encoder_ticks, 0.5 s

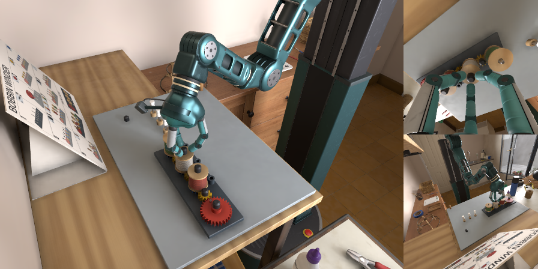R joints -8 22 106 14 -90 163, 526 93 1034, 0 0 -100, -87 -50 0, 21, tips 0 -19 151, 16 9 151, -16 9 152. Torso joints 800. Base. Camera 761 565 1537, -39 -64 -66, -86 51 1
1951,2299,3254,2202,1024,3906,21,0,-19,151,16,9,151,-16,9,152,800,0,0,2048

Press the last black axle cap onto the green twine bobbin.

1966,2326,3284,2212,965,3910,29,0,-23,152,20,12,152,-19,11,153,800,0,0,2048
